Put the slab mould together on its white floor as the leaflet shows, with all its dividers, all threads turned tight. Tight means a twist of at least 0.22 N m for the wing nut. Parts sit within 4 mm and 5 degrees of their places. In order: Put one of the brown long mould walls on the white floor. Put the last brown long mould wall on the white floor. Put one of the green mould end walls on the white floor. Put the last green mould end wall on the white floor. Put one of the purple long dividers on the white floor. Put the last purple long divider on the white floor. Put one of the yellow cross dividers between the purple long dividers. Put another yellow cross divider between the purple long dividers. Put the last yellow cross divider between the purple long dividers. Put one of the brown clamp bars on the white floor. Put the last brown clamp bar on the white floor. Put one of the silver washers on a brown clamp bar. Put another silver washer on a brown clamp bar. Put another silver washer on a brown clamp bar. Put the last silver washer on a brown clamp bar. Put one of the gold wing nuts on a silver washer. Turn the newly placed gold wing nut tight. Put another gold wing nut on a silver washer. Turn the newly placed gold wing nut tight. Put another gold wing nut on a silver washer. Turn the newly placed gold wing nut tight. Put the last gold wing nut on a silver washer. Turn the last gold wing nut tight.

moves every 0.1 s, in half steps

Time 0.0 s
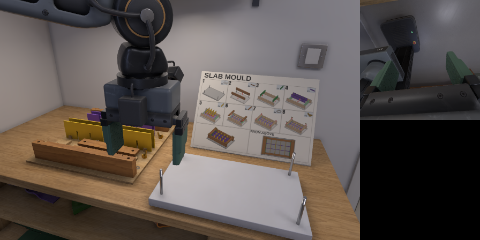C523 R486552331500600500597500475094e407492305

hold
hold
R500502500e500492500
Re503484500
Re504476502
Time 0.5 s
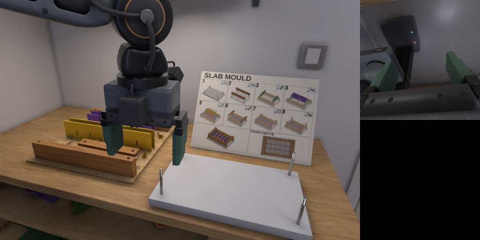C523 R486552331500600500597500475094e407490305

Re504472502
Re507466502
Re508462503
Re508460503
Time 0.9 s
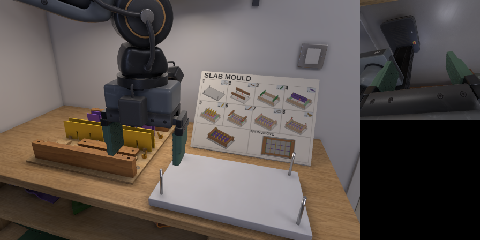C523 R486552331500600500597500475094e408483305

Re511460503
Re511460503
Re511462503
Re511466503
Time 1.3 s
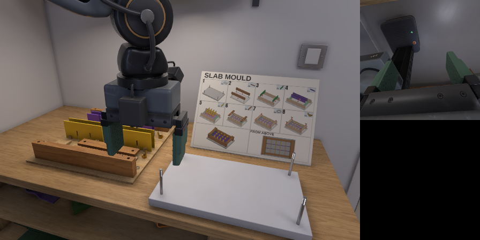C523 R486552331500600500597500475094e411475306

R500500500e508472503
R500498500e507478502
Re504484502
hold
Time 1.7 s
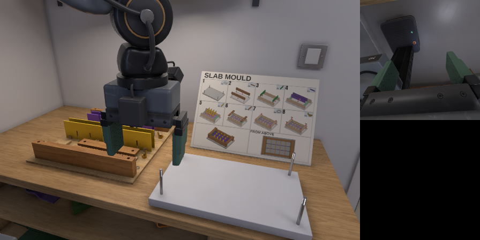C523 R486552331500600500597500475094e412470307

hold
hold
hold
B499500499
B494500489
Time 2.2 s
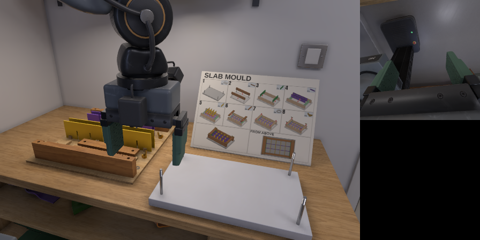C523 R486552331500600500597500475094e412470306

B484500472
B474501453
R500498494 B469502443
B470502444
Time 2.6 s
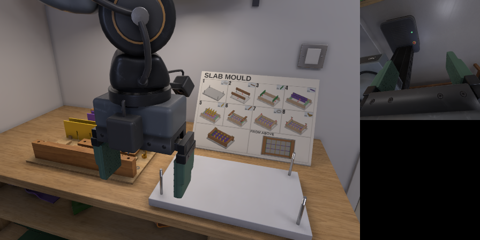C523 R487552315500600500594500466094e412470295

B475501456
B484501475
B497500488
R500500506 B513500484
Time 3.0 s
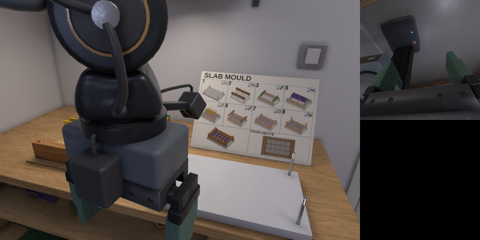C523 R487552295500600501590500456094e410470287

R501500504 B528499466
B540498447
B546497438
B545498442
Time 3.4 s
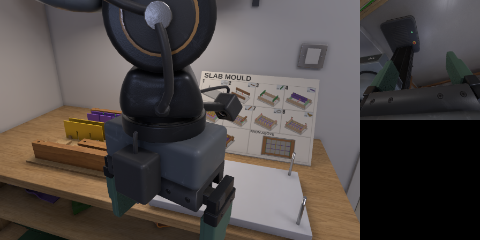C523 R497552296500600500583500444094e419470297

B538498452
B525499469
B511500490
R496500498 B507500513
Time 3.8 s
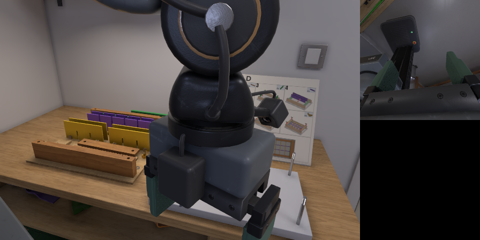C523 R505552295500600500577500436094e427470304

R497500500 B512500531
R503500506 B521501547
B527501559
B532502567
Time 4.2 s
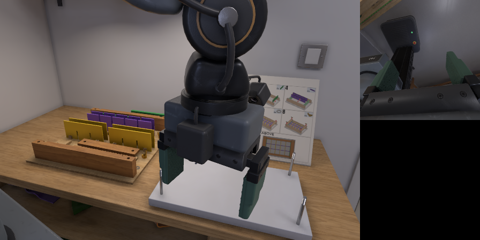C523 R508552313500600501584500446094e430470313

B534502570
B533502569
B529502562
B523501550
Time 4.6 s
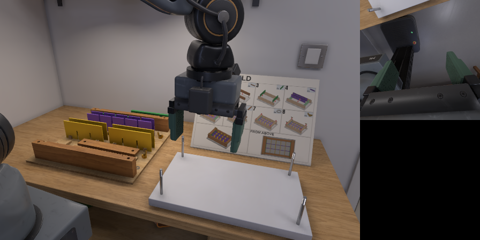C523 R510552346500600500593500464094e434470329

B517501534
B509500516
B508500504
R500500494 B517500498
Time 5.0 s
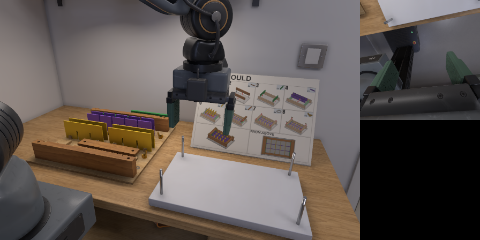C523 R509552356500600500595500470094e434470336

B528500499
R502502509 B528500499
B516500500
hold
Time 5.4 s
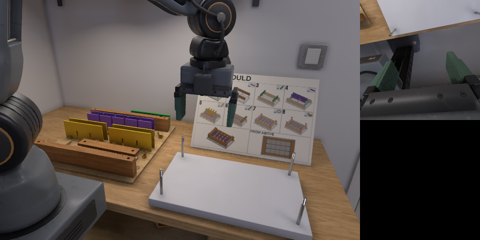C523 R512552366500600500595500470094e437470345

hold
hold
hold
hold
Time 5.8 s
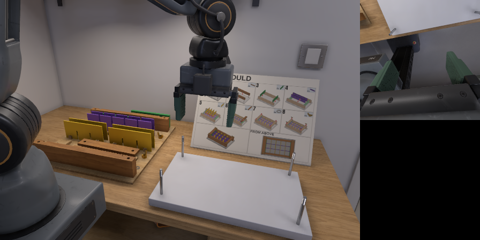C523 R512552365500600500595500470094e437470345

hold
hold
R483506510500492500460
R462514521500482500460
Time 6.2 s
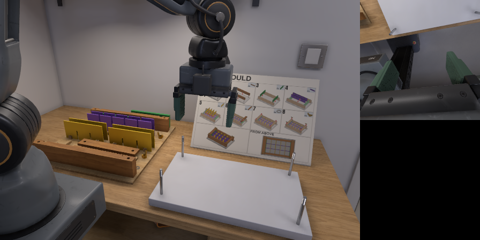C523 R511552366500600500596500472094e436470345

R442522534500472500460
R431528541500466500500
R424530544500462500500
R423530546500460500460
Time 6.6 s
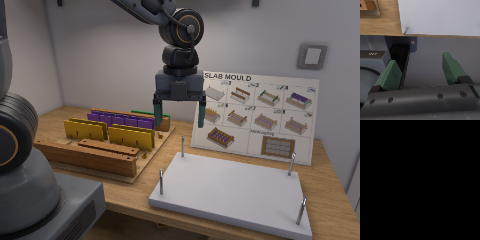C523 R497558374500600500600500495077e429469344

R421530547501460501460
R423530546501462501468
R421530544501462501500
R420532546500460500500
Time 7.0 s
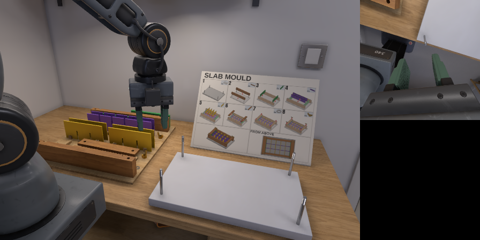C523 R483564382500600500598500520046e424468342

R421530547500460500500
R423530546501462501500
R423530546501462501500
R423532546501462501500
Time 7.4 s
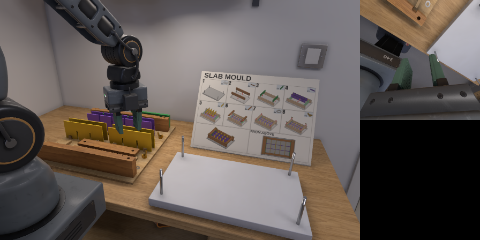C523 R464571393500600500587500550036e423468341

R421532547501460501500
R421532547501462501500
R420532546500462500500
R420532546499462501500
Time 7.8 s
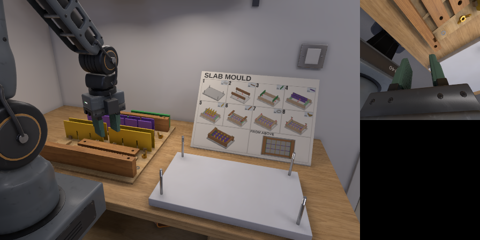C523 R448578402501600500569500572036e425469346

R421530547500460503500
R421530547501460501500
R421532547501460501500
R423532546501462501500
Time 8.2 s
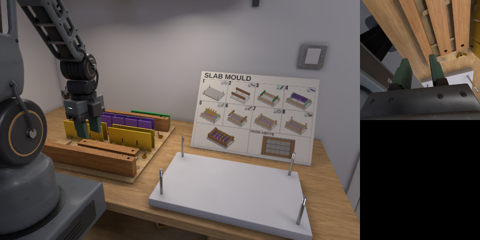C523 R431584411500600500545500589036e425470357

R437534538501470501500
R455532528500478500500
R475520517501488501500
hold
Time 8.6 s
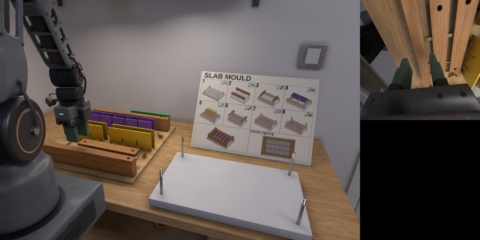C523 R421590417501600500530500595036e422473367

hold
hold
hold
R500500500
R501510499
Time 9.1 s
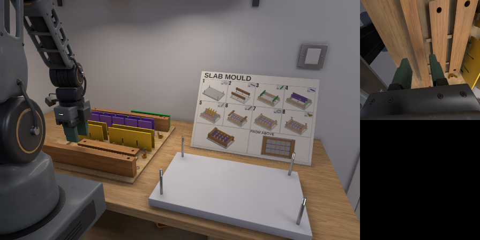C523 R421590418500600500530500595036e422473367

R504526499
R504538499
R504542499
R503542500
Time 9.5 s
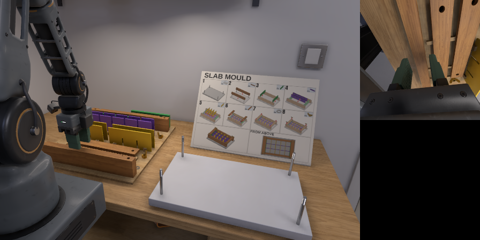C523 R422596417500600500530500595036e422475373

R501542499
R500540500
R500538500
R500528500
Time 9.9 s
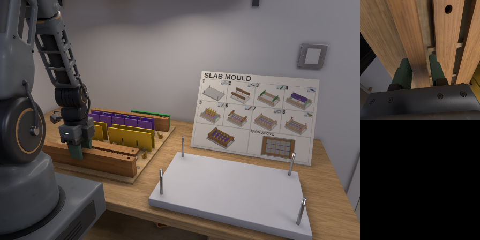C523 R422606417500600500530500595036e422479381

hold
hold
hold
R500500500499500499464
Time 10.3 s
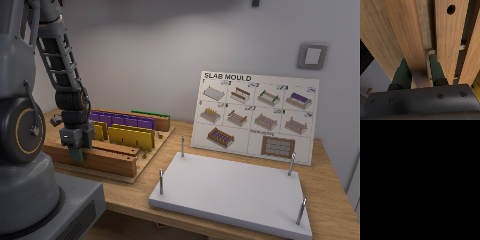C523 R422607417500600500530500595036e422480383

hold
hold
hold
hold
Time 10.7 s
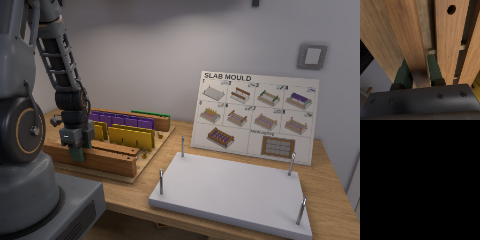C523 R422607417500600500530500595026e422480383

hold
hold
hold
R503486500
R509462498
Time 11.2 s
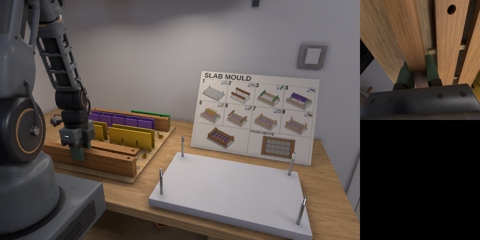C523 R422607417500600500530500595024e422480382

R528444486
R558444472
R581452461
R593464456
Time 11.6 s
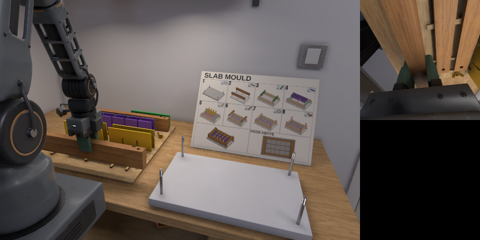C523 R433596412500600500530500596024e427474369

R594472452
R596474451
R597472452
R597472452
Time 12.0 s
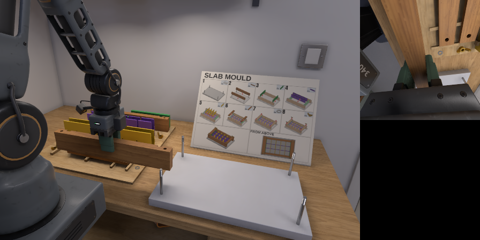C523 R450591404500600500530500596024e432471359

R597474452
R597474452
R599472454
R599472454
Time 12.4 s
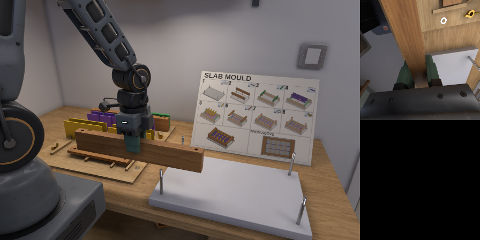C523 R472585393500600500530500596024e435470353

R600474452
R599474451
R599476451
R599480454
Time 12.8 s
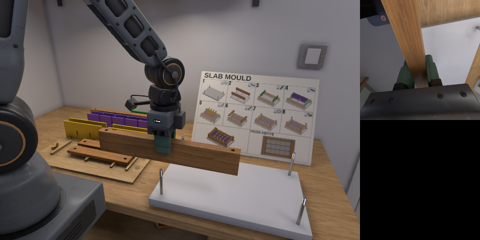C523 R493580383500600501530500596024e441471352

R600488452
R600494452
R600498452
R597502452
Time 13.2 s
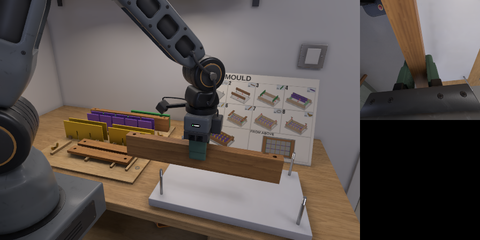C523 R514578373500600500530500596024e452475351

R586508457
R570516467
R542514481
R520508492
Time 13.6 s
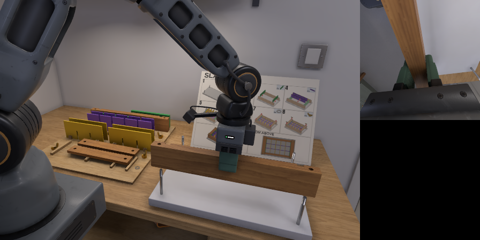C523 R527580366500600500530500595024e463480350

R504500499500502500500
hold
R500498500500500500500
R499502501
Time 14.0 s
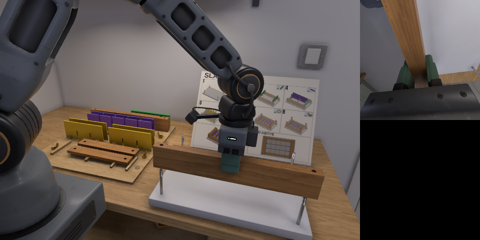C523 R528581366500600500530500595024e463480350

R497508503
R497514503
R499516501
R500524500
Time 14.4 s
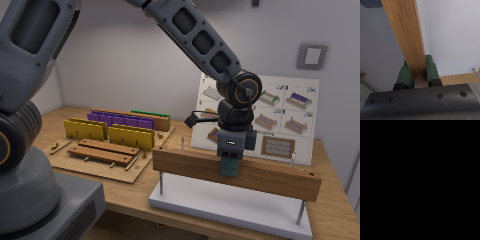C523 R528584366500600500530500595024e464481351

R499534499
R500542500
R500546500
R500548500
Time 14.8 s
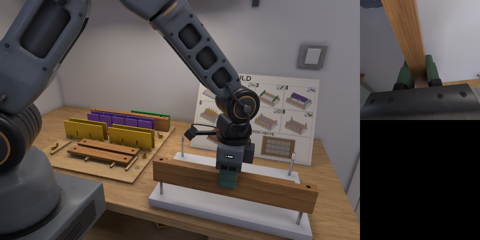C523 R528593366500600500530500595024e469484352

R499550499
R497544500
R499532501
R500518500
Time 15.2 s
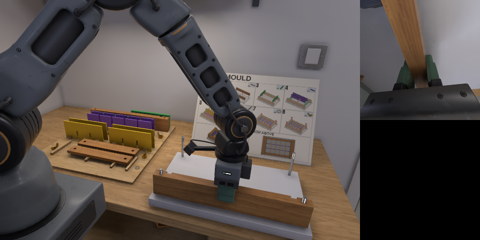C523 R528602366500600500530500595024e474489353

R500506500
hold
hold
R500502500500500500512
hold
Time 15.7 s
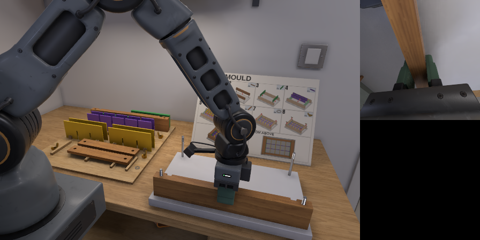C523 R528603366500600500530500595024e475489353

hold
hold
hold
hold
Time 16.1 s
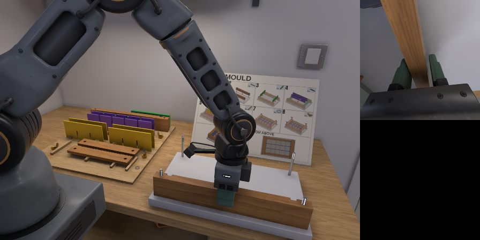C523 R528603366500600500530500595036e475489353

R500486500
R500464500
R495440507500500500494
R488422519
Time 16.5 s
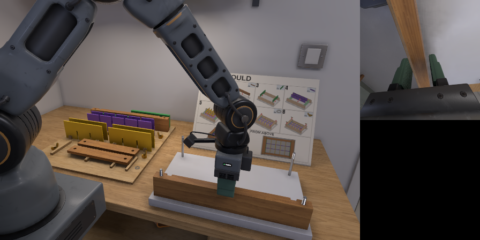C523 R527594367500600500530500595036e471486353

R478426541
R464450568
R453476586
R450492594
